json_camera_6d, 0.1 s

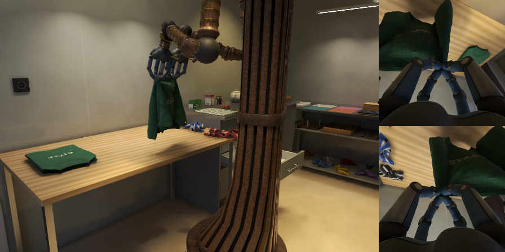R -104 -311 1695, -29 90 34, -91 -14 -40, 8, tips 0 -15 174, 13 -2 173, 0 13 174, -9 3 172. L -188 -269 1517, -28 90 34, 32 42 -85, 7, tips 0 13 174, 14 0 174, 0 -13 173, -8 2 171. Base. Camera 1319, 0 -98 -22
{"right": {"position": [-0.104, -0.311, 1.695], "rotation": [0.313, 0.421, -0.852, -0.906, -0.137, -0.401], "gripper": 0.008, "thumb": [0.000, -0.015, 0.174], "index": [0.013, -0.002, 0.173], "middle": [0.000, 0.013, 0.174], "ring": [-0.009, 0.003, 0.172]}, "left": {"position": [-0.188, -0.269, 1.517], "rotation": [0.908, 0.130, 0.399, 0.315, 0.418, -0.852], "gripper": 0.007, "thumb": [0.000, 0.013, 0.174], "index": [0.014, 0.000, 0.174], "middle": [0.000, -0.013, 0.173], "ring": [-0.008, 0.002, 0.171]}, "base": [0.000, 0.000, 0.000]}

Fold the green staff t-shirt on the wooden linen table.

{"right": {"position": [-0.105, -0.310, 1.694], "rotation": [0.312, 0.423, -0.851, -0.907, -0.135, -0.400], "gripper": 0.000, "thumb": [0.000, 0.006, 0.160], "index": [-0.018, 0.000, 0.149], "middle": [0.000, -0.019, 0.148], "ring": [0.020, 0.000, 0.148]}, "left": {"position": [-0.189, -0.269, 1.515], "rotation": [0.908, 0.128, 0.399, 0.315, 0.420, -0.851], "gripper": 0.000, "thumb": [0.000, -0.006, 0.160], "index": [-0.017, 0.000, 0.149], "middle": [0.000, 0.019, 0.148], "ring": [0.018, 0.000, 0.150]}, "base": [0.005, 0.026, -0.011]}
